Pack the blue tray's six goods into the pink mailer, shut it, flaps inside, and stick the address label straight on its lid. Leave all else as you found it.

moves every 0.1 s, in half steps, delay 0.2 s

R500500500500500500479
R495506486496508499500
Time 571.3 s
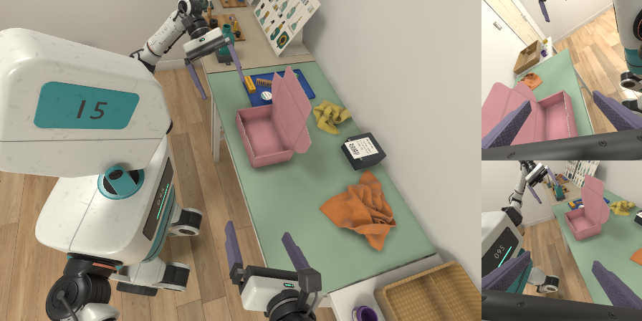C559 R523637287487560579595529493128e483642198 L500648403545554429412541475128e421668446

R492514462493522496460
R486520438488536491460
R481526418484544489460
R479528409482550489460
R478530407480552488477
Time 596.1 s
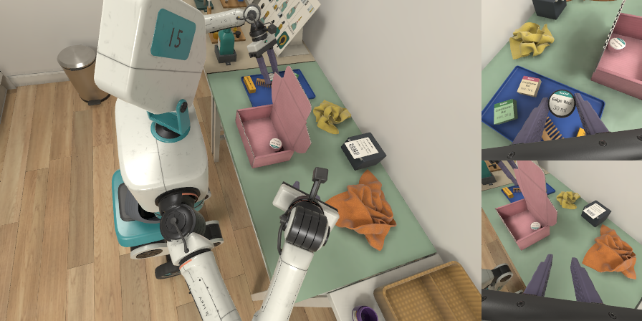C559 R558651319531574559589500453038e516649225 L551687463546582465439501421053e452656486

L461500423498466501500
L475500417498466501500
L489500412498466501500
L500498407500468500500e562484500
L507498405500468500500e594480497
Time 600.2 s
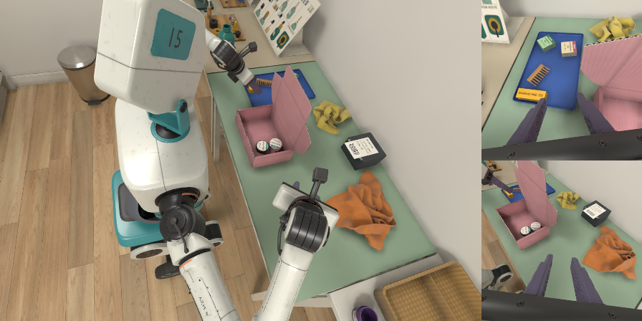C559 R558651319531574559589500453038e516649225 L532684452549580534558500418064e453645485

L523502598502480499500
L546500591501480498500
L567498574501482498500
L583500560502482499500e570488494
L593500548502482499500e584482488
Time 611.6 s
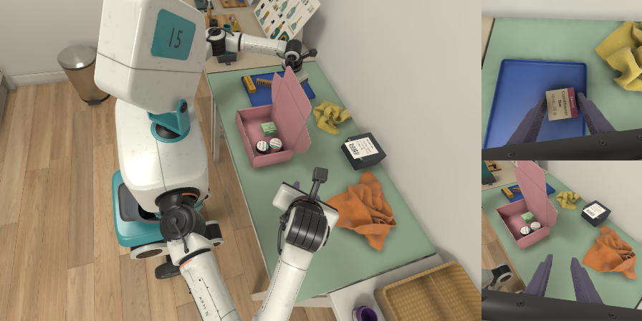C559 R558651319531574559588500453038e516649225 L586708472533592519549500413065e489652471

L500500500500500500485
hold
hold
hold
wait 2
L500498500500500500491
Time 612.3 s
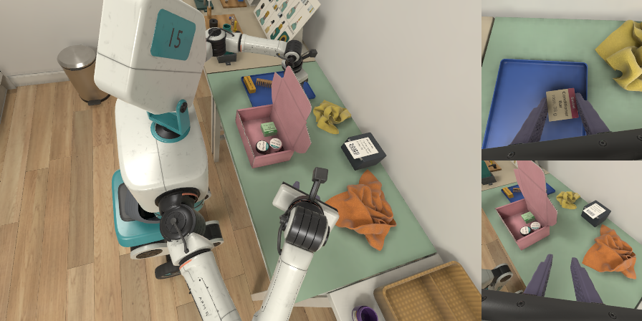C559 R558651319531574559588500453038e516649225 L586708472534592519549500413055e489652471

L498484499
L497464497
L486448492
L473438484
L464438480
L462442479
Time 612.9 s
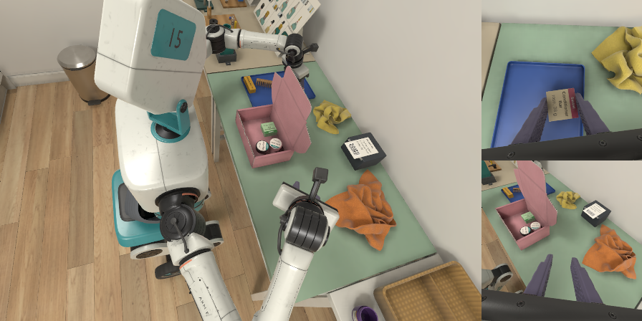C559 R558651319531574559588500453038e516649225 L584699470534592519549500413055e488649471

L469456483
L480472488
L491488494
hold
L500500500
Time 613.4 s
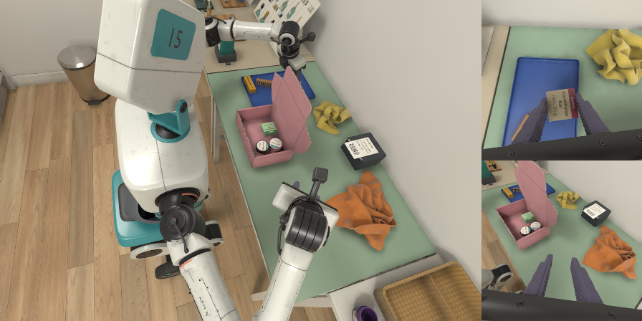C559 R558651319531574559588500453038e516649225 L576687466534592519549500413055e483644474

hold
L497500503
L486500521
L471502540500502500500
L448502552500504500500
L428502553500506500500
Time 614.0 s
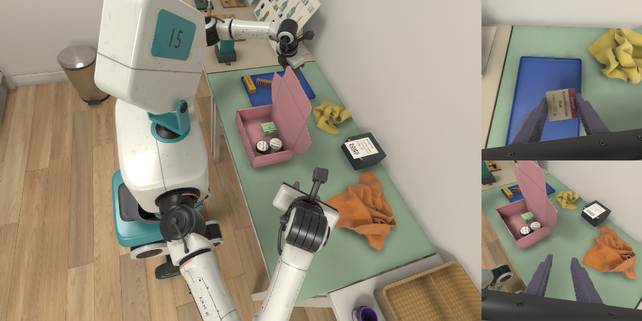C559 R558651319531574559588500453038e516649225 L574687469534592519549500413055e482644475

L412502534500508500500e414508535
L404502509499508502500e412506528
L405502483499506502500e416508521
L408502465499506502500
L415500446499506502500
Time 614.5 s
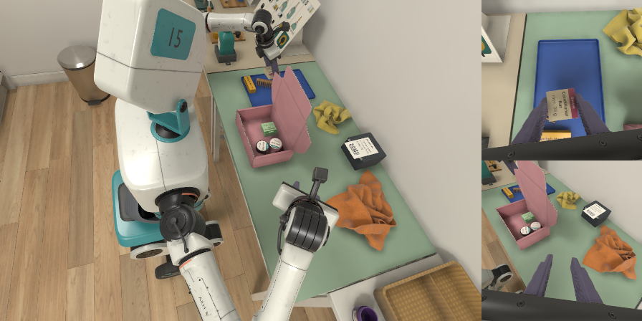C559 R558651319531574559589500453038e516649225 L551687477536592517543500410055e460647484

L427500433499506502500
L448500417497506503500
L467498406497506503500
L488498399499506502500
L503498397499506502500e563472490
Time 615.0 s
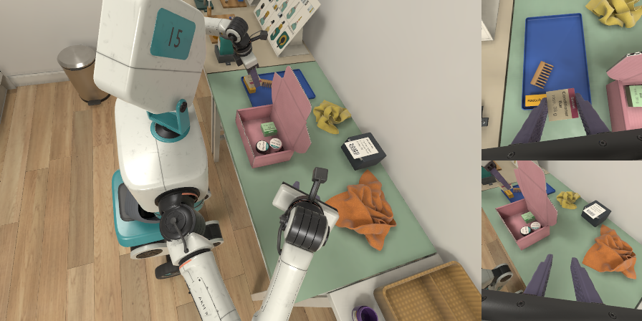C559 R558651319531574559588500453038e516649225 L532687459536592515538500408055e445649486

L511498397499506502500
L513498398498506499500
L515498398498506499500
L515498400498506499500
L514506402500506500500
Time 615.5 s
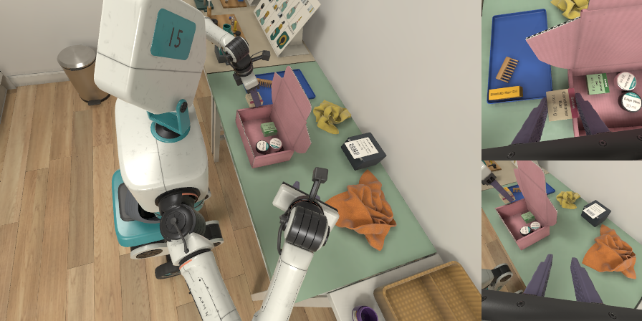C559 R558651319531574559588500453038e516649225 L533687431536592513533500406055e463642482

L514518411500506500500
L510544439e552502470
L504566470498502499500e523520492
L500570492e507530504
L500562500
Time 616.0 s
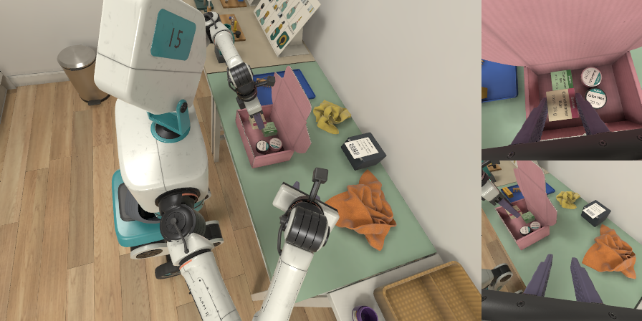C559 R558651319531574559588500453038e516649225 L537696409537592512529501404055e486640471

L500548500
L500538500500500500510
L500520500
hold
hold
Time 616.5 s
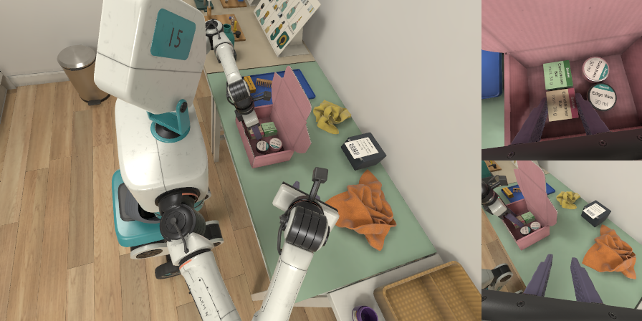C559 R558651319531574559588500453038e516649225 L537708408537592511529500404055e487646472

L500502500
hold
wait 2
L500476500
L500448500
L499426502
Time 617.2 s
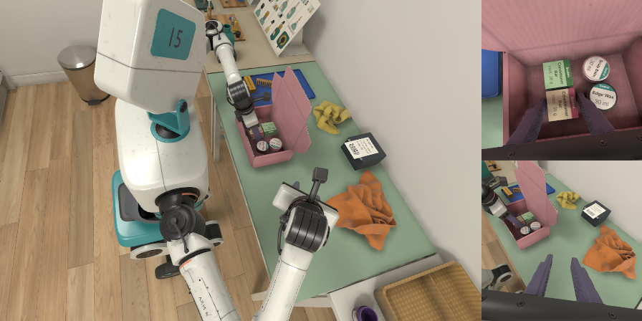C559 R558651319531574559588500453038e516649225 L537708408537592511529500404065e487646472

L498414508500500500507
L492420531501500498500
L486436560501500496517
L479464585502498494500e413506545
L476490597502498494510e396522548
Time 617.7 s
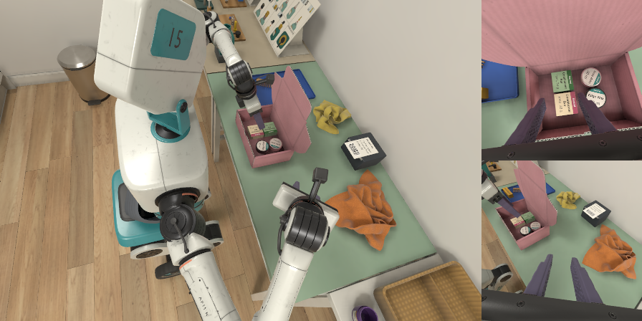C559 R558651319531574559588500453038e516649225 L536687413538592511529500404081e478638475

L474500603504498493500
L476500603504498493508
L476500603504498493500
L474500603504498493500
L474500603502498492500
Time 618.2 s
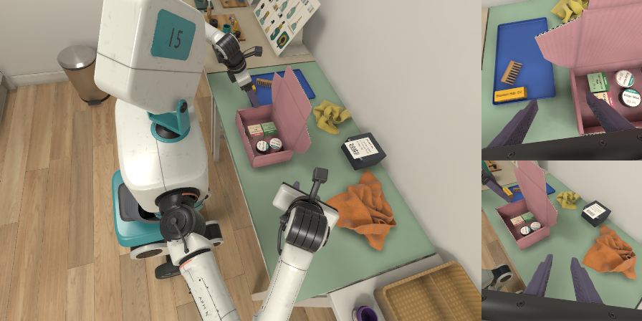C559 R558651319531574559589500453038e516649225 L529684441544589513530499405100e447647485

L477502601502498494500
L482514597504496495500
L490526589504496495500
L503534559
L511536528502500499500
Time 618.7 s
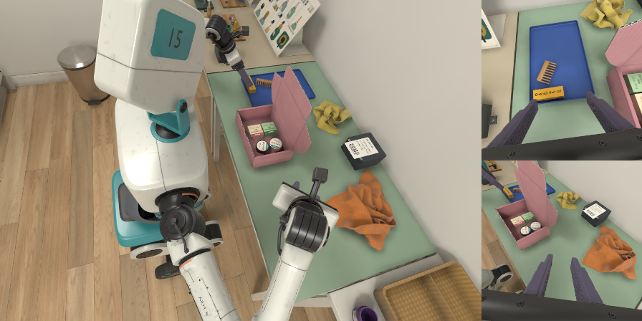C559 R558651319531574559589500453038e516649225 L523685466549586516532499405100e425654484

L510524509
hold
L501500498
hold
L502502501
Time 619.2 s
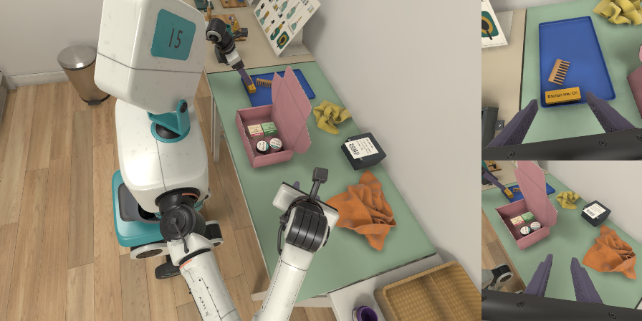C559 R558651319531574559588500453038e516649225 L524692475550585517532500405100e421656483

L512518503
L522534504
L526542505499500498500
L525542507
L523536508
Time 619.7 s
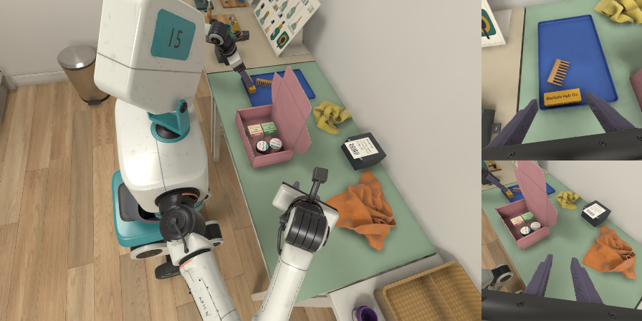C559 R558651319531574559588500453038e516649225 L527696475550585517532500405100e422656483

L519530507
L510518503
hold
hold
L500500500500500500484
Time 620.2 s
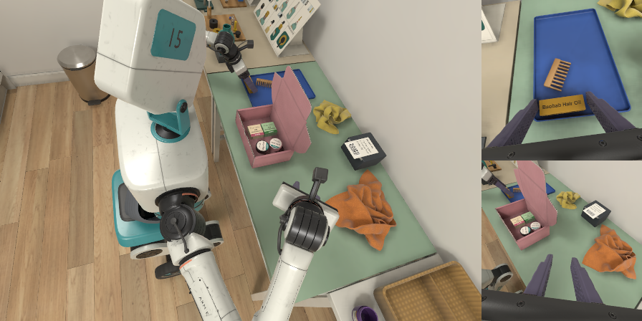C559 R558651319531574559588500453038e516649225 L532705477551584517532499405100e425656484

hold
hold
hold
L500496500
L498482499
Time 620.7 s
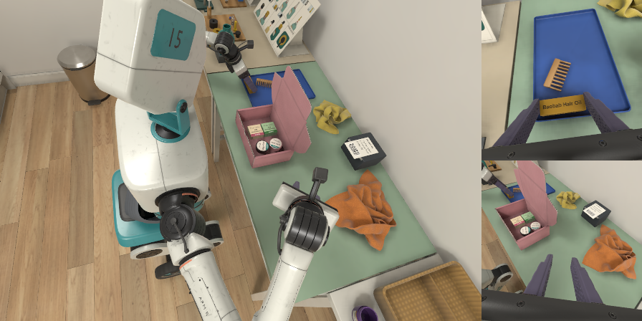C559 R558651319531574559588500453038e516649225 L532705477551584517532499405089e425656484

L494464498500500500490
L483450495
L472440490
L462438488
L460442487
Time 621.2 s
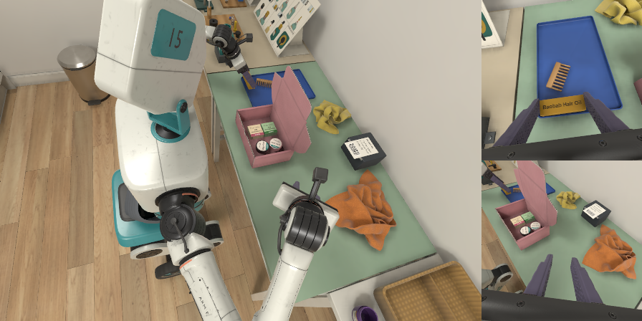C559 R558651319531574559588500453038e516649225 L528695476551584517532499405089e423655484

L468456489
L479472492
L490486497
hold
hold
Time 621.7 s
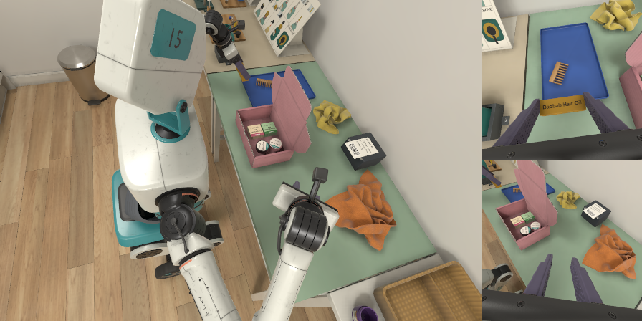C559 R558651319531574559588500453038e516649225 L521684473551584517532499405089e420655483

hold
L510500480
L520500456
L533498432
Re499500502 L539498417500502500500e579476513
L541500412e585468509
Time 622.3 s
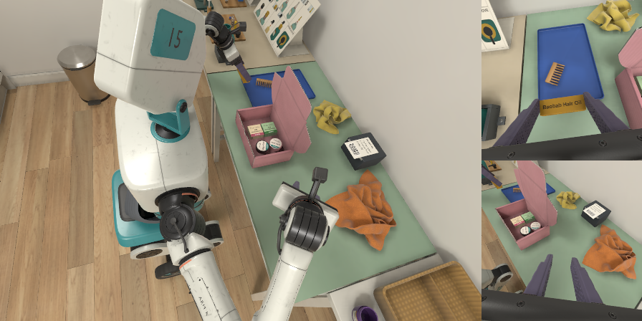C559 R558651319531574559588500453038e516649225 L523684469551584517532499405089e424654484

L541498412500502500500
L541500412
L543498410498502499500
L543498410
L541498412500502500500
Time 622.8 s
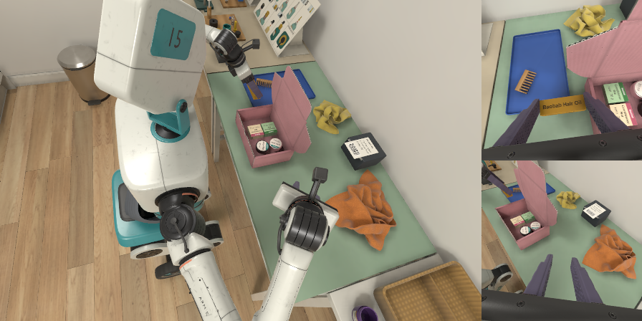C559 R558651319531574559588500453038e516649225 L536684442551585517531500405089e456645484

L541500412500504500500e596470460
L541500410e592470452
L541498412e587472445
L542502416
L539522434
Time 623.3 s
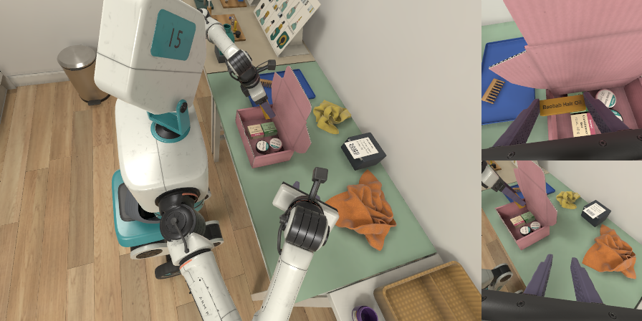C559 R558651319531574559588500453038e516649226 L546684419551585516530500404089e479639475

L533544455
L522554481499502498500
L511552497
L504546501
L502536501500500500510
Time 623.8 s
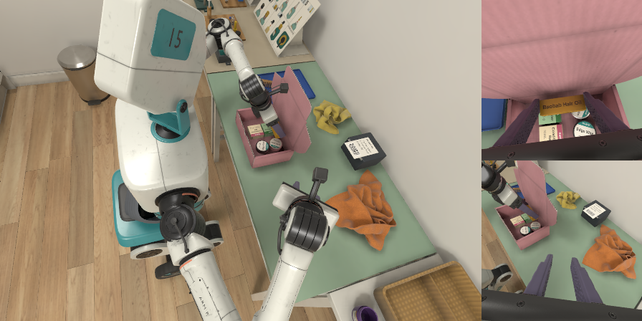C559 R558651319531574559588500453038e516649225 L556693404551584515529500404089e495641464

L500520500
hold
hold
hold
hold
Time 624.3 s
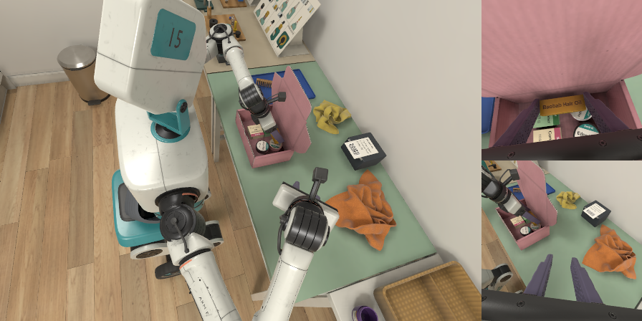C559 R558651319531574559588500453038e516649225 L557700404552584515529500404089e495644464

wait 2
L498476499
L494452500
L480434505500502500500
L467430516500504500500
L466454549500508500500
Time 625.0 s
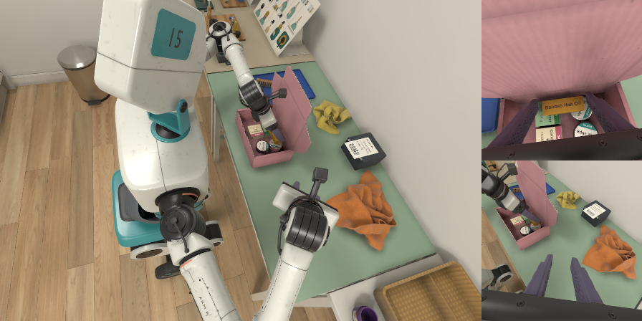C559 R558651319531574559588500453038e516649225 L556694404552584515529500404099e495641464

L473486584500514500500e407514568
L477502601500516500500e387528571
L479504602501514498494e384536560
L479504600501514498500e387536544
L480502602500516500484
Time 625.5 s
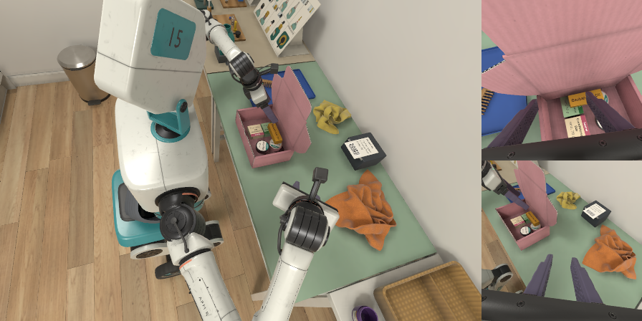C559 R558651319531574559589500454038e516649225 L548684421553584510519499402099e474641478

L482504603500516500500
L485504602502514499486
L487504602502514499500
L487504602502516501494
L487504602500516500500
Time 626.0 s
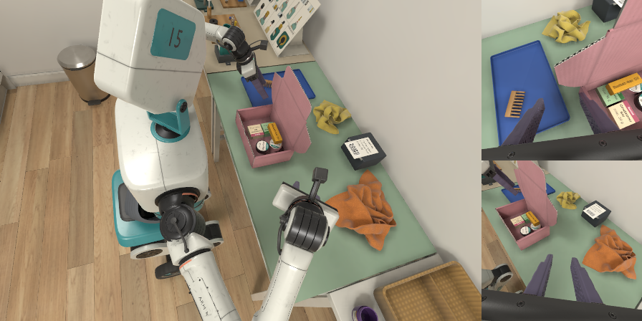C559 R558651319531574559589500453038e516649225 L542685449555583502505499400069e444651486

L489506601501514498500
L494518598502514499500
L504530586502514499500
L512538553
L516538519502502501500
